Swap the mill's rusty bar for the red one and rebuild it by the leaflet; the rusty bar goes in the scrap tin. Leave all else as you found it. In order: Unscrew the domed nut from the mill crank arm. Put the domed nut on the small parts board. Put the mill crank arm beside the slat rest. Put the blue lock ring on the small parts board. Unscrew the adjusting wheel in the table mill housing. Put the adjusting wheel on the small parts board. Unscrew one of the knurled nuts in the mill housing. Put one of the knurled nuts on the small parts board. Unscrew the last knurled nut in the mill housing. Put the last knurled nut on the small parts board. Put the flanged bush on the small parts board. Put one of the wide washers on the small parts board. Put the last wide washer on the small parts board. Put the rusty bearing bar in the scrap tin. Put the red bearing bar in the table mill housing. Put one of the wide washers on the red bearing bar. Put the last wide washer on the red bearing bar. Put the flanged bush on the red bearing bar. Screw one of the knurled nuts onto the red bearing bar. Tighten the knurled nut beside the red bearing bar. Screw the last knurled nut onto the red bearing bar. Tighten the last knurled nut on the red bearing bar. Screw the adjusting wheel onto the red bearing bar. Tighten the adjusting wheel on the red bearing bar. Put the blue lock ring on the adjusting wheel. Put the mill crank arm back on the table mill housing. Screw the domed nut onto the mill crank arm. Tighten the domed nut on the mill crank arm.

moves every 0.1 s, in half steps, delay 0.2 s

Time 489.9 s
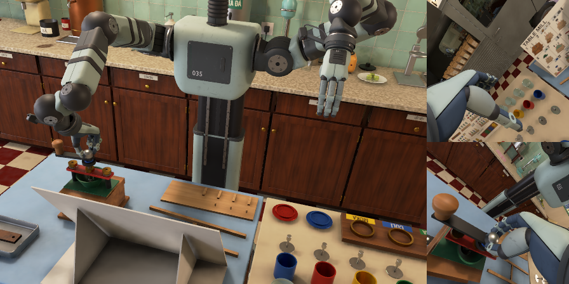C531 R423644470500600500553500585019t514524604i520556605m505556605r492537547e431566498 L568586439500600500525500597081t513510603i518411604m503411605r489410602e616551509

R494502502500496500500t499500500i500501500m500501500
R495502504498494501500t500499500
Rt500499500
R495500504500494500500t501499500i500501500m500501500
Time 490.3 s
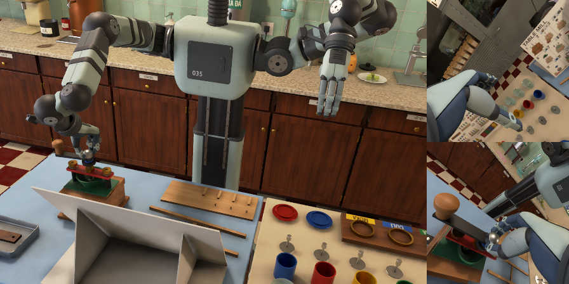C531 R423645470500600500551500586022t513523604i520558605m505557605r492537547e432566498 L568585440500600500525500597081t513510603i518411604m503411605r489410602e616551509

R497500503500486500500t501497500i500503500m500502500
R497500503500450500500t501493500i500505500m500505500r500499502
R498498504499412498500t500494500r500498505
R500496503499394498500i500502500r500498506
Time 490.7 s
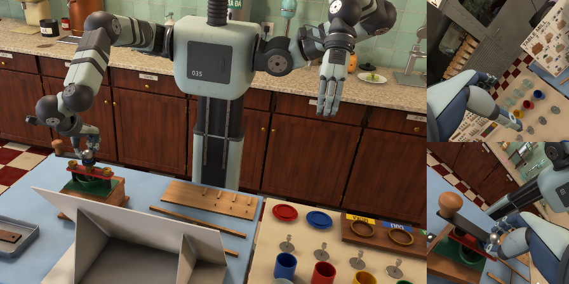C531 R422645470500600500543500590026t513521604i520560605m505560605r492537547e433566498 L567585440500600500525500597081t513510603i518411604m503411605r489410602e616551509

R503496503500392500500r500498506
R501498504500392500500m500499500r500499504
R498498504502392499500m500499500e555450523
R497498503502392499500
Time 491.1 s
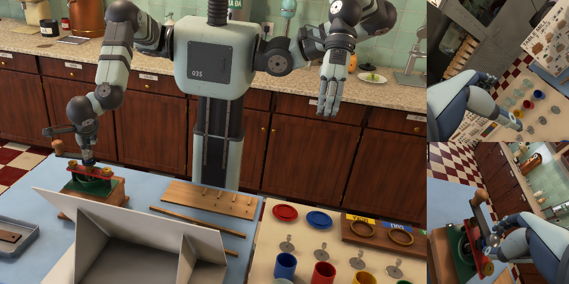C531 R422645470500600500466500594034t513516604i520563605m505563605r492534553e447558498 L568585439500600500525500597081t513510603i518411604m503411605r489410602e616551509

R498498504499392498500r500500501
R500500503499392498500e516452536
R500500503499392498500e496456535
R500500503499392498500
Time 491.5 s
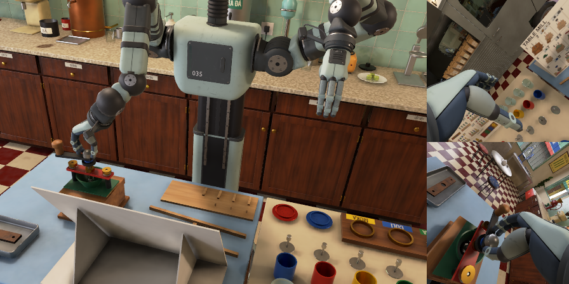C531 R422645470500600501404500529034t513516604i520563605m505562605r492534555e458544506 L568585440500600500525500597081t513510603i518411604m503411605r489410602e616551509

R500500503499392498500
R500500503499392498500
R500498500499394498500
R498498501499400498500
